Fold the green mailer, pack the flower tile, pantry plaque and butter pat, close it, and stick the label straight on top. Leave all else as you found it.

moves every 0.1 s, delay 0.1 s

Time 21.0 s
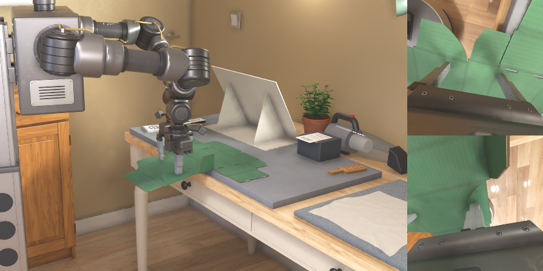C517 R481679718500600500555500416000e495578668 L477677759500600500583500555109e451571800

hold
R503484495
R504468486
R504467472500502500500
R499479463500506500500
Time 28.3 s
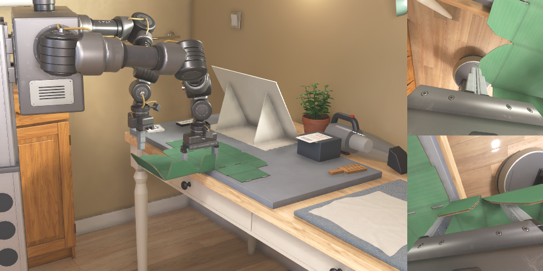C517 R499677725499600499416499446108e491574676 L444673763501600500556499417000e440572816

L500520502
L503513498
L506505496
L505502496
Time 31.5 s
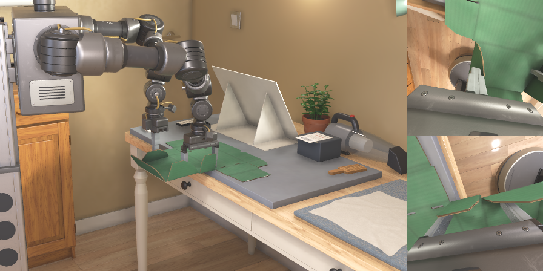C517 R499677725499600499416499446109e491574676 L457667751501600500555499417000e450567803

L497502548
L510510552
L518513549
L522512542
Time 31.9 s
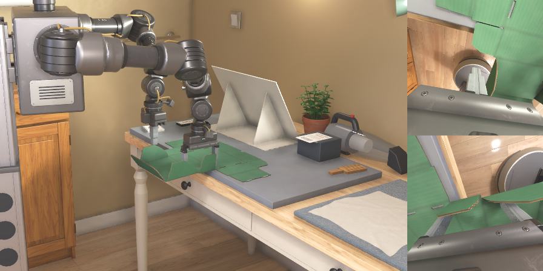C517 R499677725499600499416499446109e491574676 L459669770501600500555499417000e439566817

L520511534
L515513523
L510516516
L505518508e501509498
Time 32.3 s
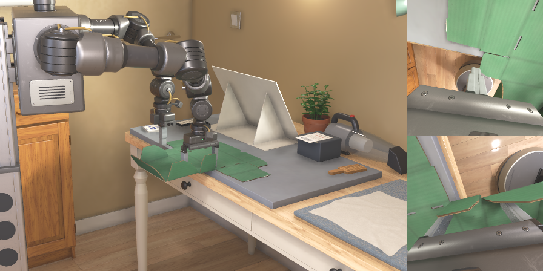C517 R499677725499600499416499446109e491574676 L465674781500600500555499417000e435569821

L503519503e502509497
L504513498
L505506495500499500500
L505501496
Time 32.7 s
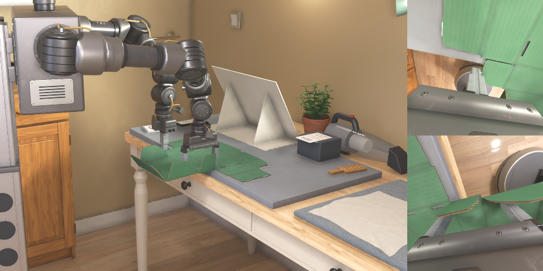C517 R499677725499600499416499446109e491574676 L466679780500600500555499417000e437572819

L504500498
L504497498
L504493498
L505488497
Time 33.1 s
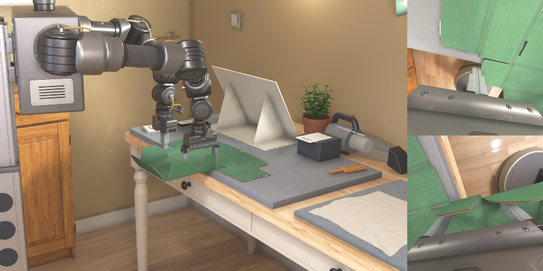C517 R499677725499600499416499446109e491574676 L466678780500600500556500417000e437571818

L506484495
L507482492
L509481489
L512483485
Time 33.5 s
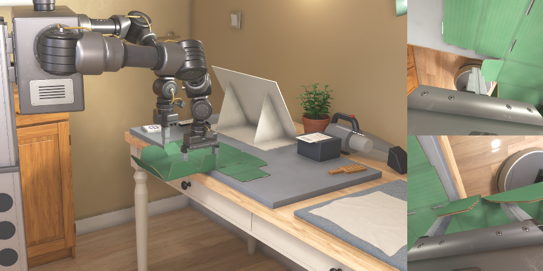C517 R499677725499600499416499446109e491574676 L467670778500600500556500417000e438566818

L515485481
L518490477
L520496474
L519502474e519500476
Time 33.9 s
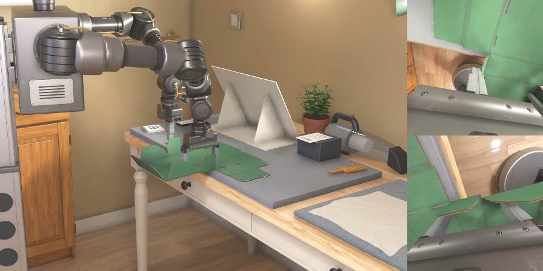C517 R499677725499600499416499446109e491574676 L473665769501600500556500417000e444563811

L517508477
L515514481
L513518484
L510520489
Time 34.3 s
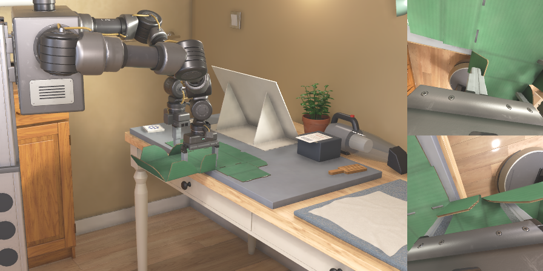C517 R499677725499600499416499446109e491574676 L479669760500600500556500417000e450567803

L507519493
L504517496
L503511499
L499495505
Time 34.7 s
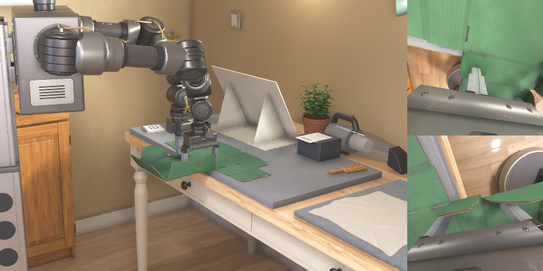C517 R499677725499600499416499446109e491574676 L481675758500600500556500417000e452571799

L495479512
L490474520
R498507499 L487479526
R499493500 L490484528
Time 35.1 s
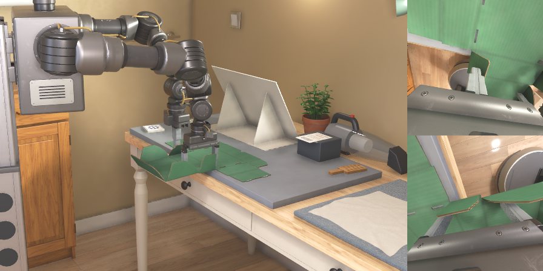C517 R499677725499600499416499446109e491574676 L476666765501600500556499417000e447565807

R500476500 L496483527
R501461501 L500472517e489474514
R500455499 L499463506
R500455500 L499471499
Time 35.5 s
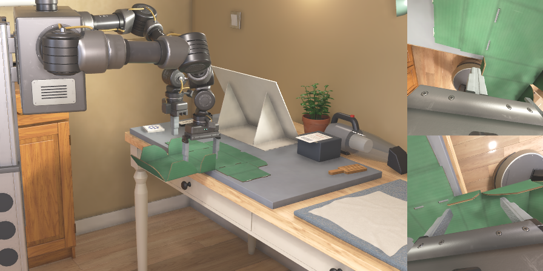C517 R500664726496600497416495445110e493565674 L476656773501600499556499417000e442555814

R501460500
R502475501
hold
hold
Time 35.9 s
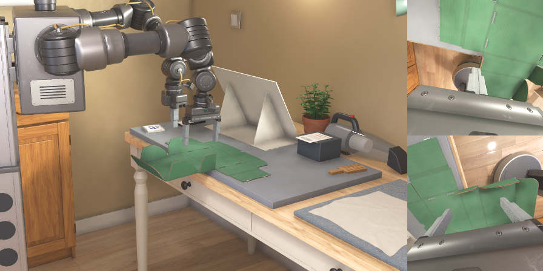C517 R500653726496600497416495445110e494557673 L476653772500600500556499417000e442554814

hold
hold
hold
hold
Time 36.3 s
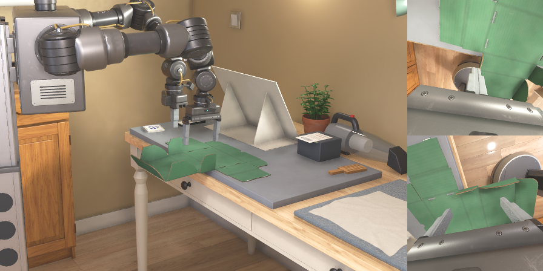C517 R500653726496600497416495445110e493557673 L475653772500600500556500417000e442554814

R499500500
R498500499
hold
hold
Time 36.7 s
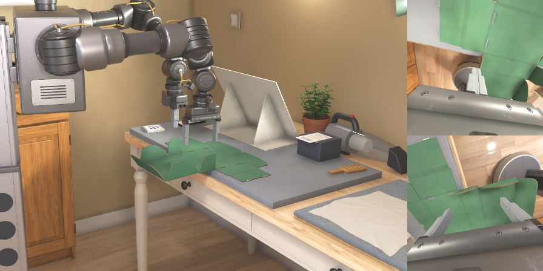C517 R500653726496600497416495445110e494557673 L476653772500600500556500417000e442554814

hold
B501500500
B509500503
B524500507
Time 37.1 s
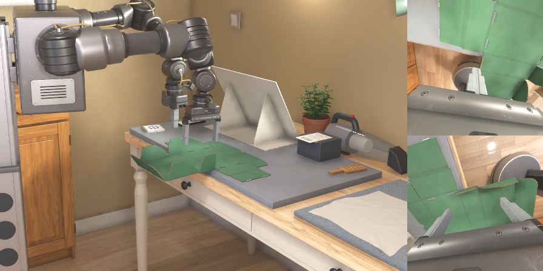C517 R500653726496600497416495445110e495557674 L476653773501600500556499417000e443554814

B539500511
B545501513
B541501513
B529500508
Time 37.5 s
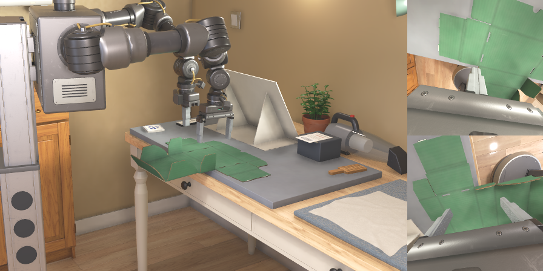C517 R516654736495600497419494442110e511557683 L490654782500600500559500419000e454554822

B514500503
B514500508
B524500517
B533501523
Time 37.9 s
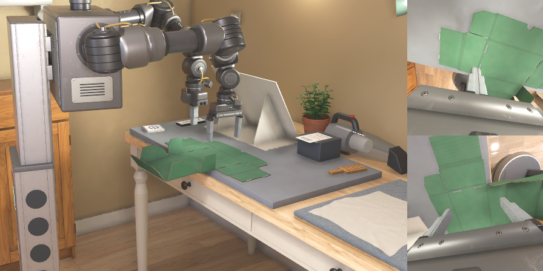C517 R519652741497600497420496440110e519557688 L492652786501600500561499420000e458553826

L506505505 B532501522
L509508506 B520500513
L501501500
hold
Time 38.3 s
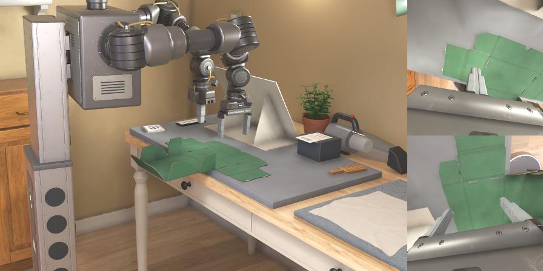C517 R531655753494600496423493437110e527557697 L502655797499600499564500423000e460554832

hold
hold
hold
hold
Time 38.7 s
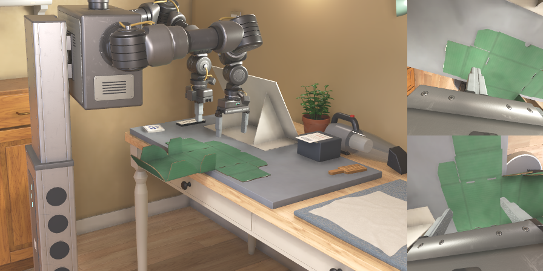C517 R524652749497600497423496437110e527556696 L495652793501600500564499423000e460553833

hold
hold
hold
hold
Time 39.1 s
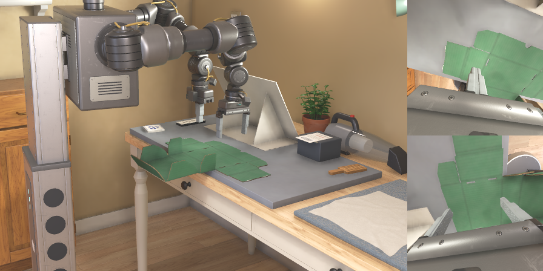C517 R529655751495600496422494437110e526557697 L500654795500600499564500423000e461554832

R473499488502503497460 L508499495501483499500
R458506479503506496460 L526503493501466500500
R458521478503506497460 L538507492500457500500
R469534482502505498500 L540508493500456500500
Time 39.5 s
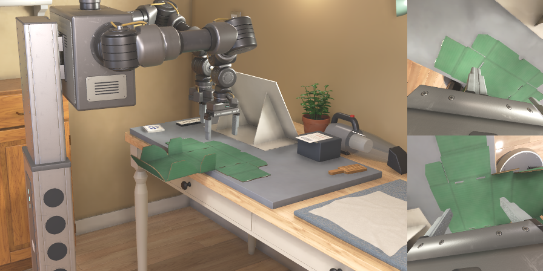C517 R515657744500600500419500442095e530560692 L507655792500600500588500453000e466557827

R481538490500502499460 L536508493500457500500
R490536497500501500472e496525505 L534506493500457500500
R497532500500500500500 L534505493501456499500
R500528499 L536507493501457500500e520513468
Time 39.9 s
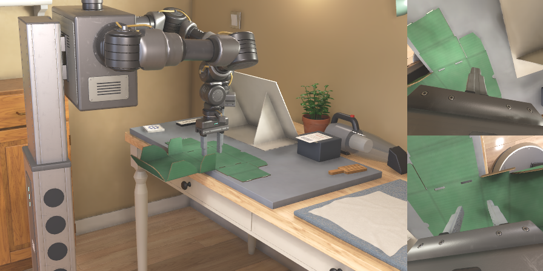C517 R510672742501600500417501444052e529571693 L522658790500600500599500513000e474564816

R501522499 L538510492501461500500e520513463
R500517499 L536515492501466500500
R499509500 L526524494500480499500
L516532497500492499500
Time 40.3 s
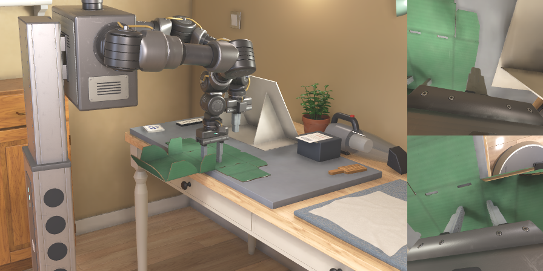C517 R510677742500600500417500444052e528575694 L535664786499600500583500556000e482571801

L507531500
L503526501
L501521501
L500519500
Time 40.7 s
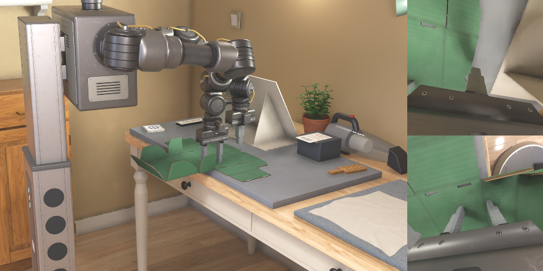C517 R510677742500600500417500444052e528575694 L537675786500600500582500557000e483579795

L497513498
L496505497
L495502496
L495501496
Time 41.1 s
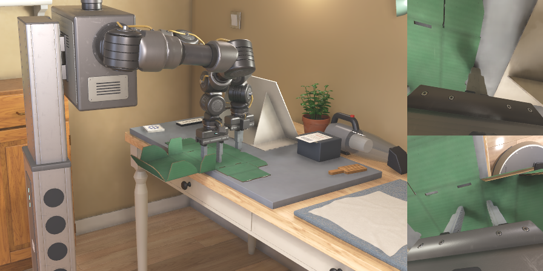C517 R510677742500600500417500444052e528575694 L536677785500600501582499557000e482581796

L496497498
L498493499
L499486499
L497483498
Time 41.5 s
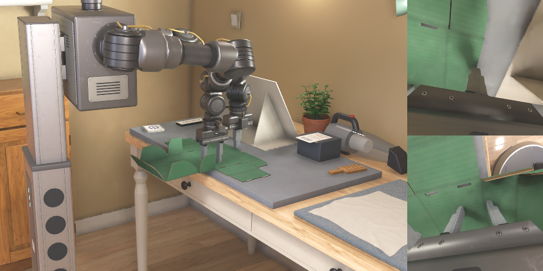C517 R510677742500600500417500444052e528575694 L535675784500600501582500557000e482579798

L494480497
L491481494
L487482491497500498500
L483485488493500496500
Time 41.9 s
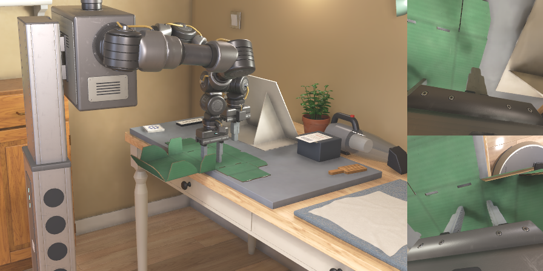C517 R510677742500600500417500444052e528575694 L531667781501600500583499556000e480574805

L478489487491500495500e479495538
L474494484490500494500
L473502482489500493500
L475510483489500494500
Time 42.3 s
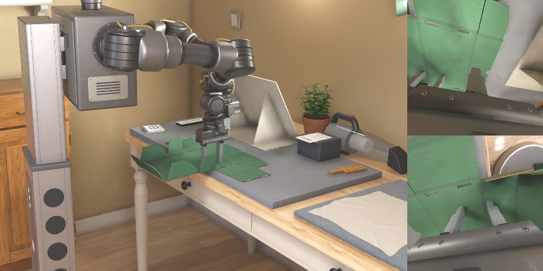C517 R510677742500600500417500444052e528575694 L521664775510599487582499557000e470575820

L480518486492500496500
L485520489
L492514494498500499500
hold
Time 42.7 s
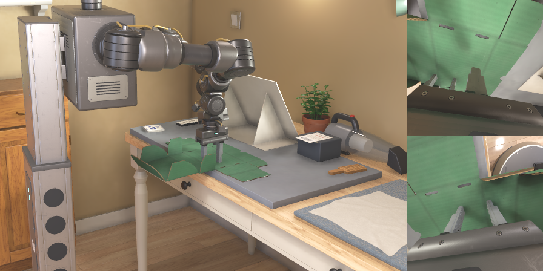C517 R510677742500600500417500444052e528575694 L514670770514597480582500557000e464582825

L500501500
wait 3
L500501501
L501502501
hold
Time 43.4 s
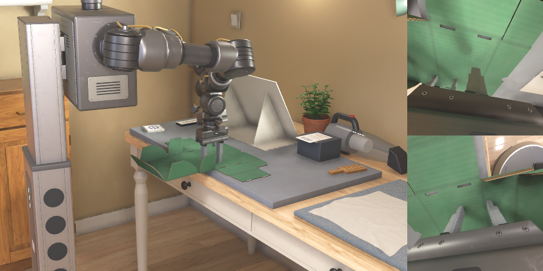C517 R510677742500600500417500444052e528575694 L514670770515597479582500557000e464582825

hold
hold
L511488508505501503500
L523478516509501506500
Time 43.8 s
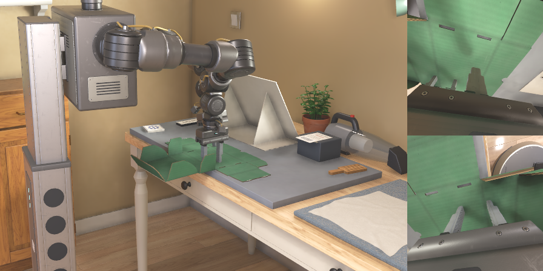C517 R510677742500600500417500444052e528575694 L515670772513597481583500556000e465581824

L536480523512500508500
L541493527513500509500
L540507527511500508500
L535518524508500505500
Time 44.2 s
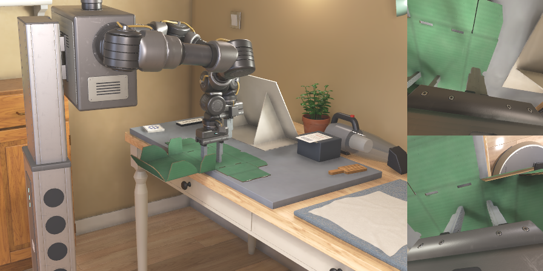C517 R510677742500600500417500444052e528575694 L530665781502600497583501556000e478574807

L524523517
L513524509502500500500
L505524504
L502522501
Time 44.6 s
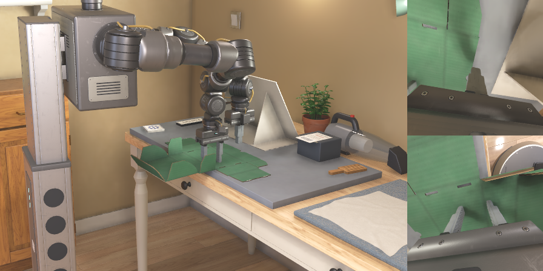C517 R510677742500600500417500444052e528575694 L537675786499600500583500556000e483580795

L498514499
L494506496
L492503495
L492502494
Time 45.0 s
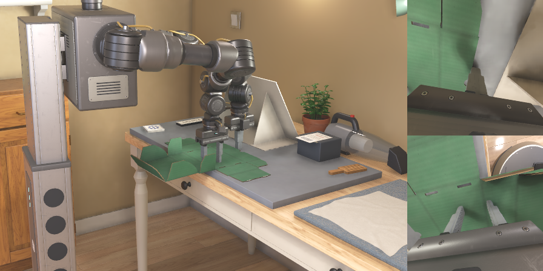C517 R510677742500600500418500443052e528575694 L536678786501600502583498556000e482582796

L494498494
L495493493
L496488494e500488506
L494485493
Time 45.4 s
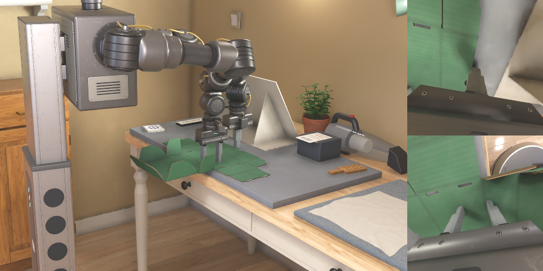C517 R510677742500600500418500443052e528575694 L535675786501600502583498556000e481579799

L491481491
L490479494
L488482492496500499500
L484485489493500497500
